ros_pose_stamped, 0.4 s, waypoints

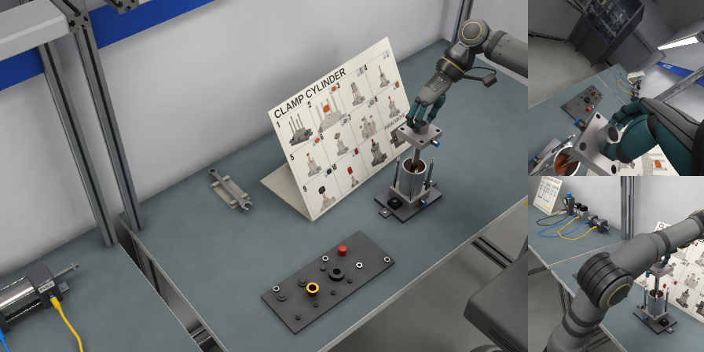R 458 84 255, 0 16 -99, 6 99 16, 26, tips 11 19 104, 20 57 105, 5 58 105. Base. Camera -191 990 1220, 56 -40 -72, -61 -79 -3
pose: {position: {x: 0.4579, y: 0.0836, z: 0.2546}, orientation: {x: -0.032, y: -0.996, z: -0.080, w: 0.000}}
gripper: {position: 0.0263}
thumb: {thumb_x: 0.0114, thumb_y: 0.0186, thumb_z: 0.1042}
index: {index_x: 0.0203, index_y: 0.0570, index_z: 0.1053}
middle: {middle_x: 0.0050, middle_y: 0.0581, middle_z: 0.1052}
base: {forward: 0.0000, left: 0.0000, turn_left: 0.000}

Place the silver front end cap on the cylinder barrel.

pose: {position: {x: 0.4561, y: 0.0821, z: 0.2151}, orientation: {x: -0.039, y: -0.996, z: -0.076, w: 0.001}}
gripper: {position: 0.0124}
thumb: {thumb_x: 0.0133, thumb_y: 0.0413, thumb_z: 0.0975}
index: {index_x: 0.0189, index_y: 0.0457, index_z: 0.1024}
middle: {middle_x: 0.0048, middle_y: 0.0471, middle_z: 0.1012}
base: {forward: -0.0002, left: -0.0009, turn_left: 0.000}
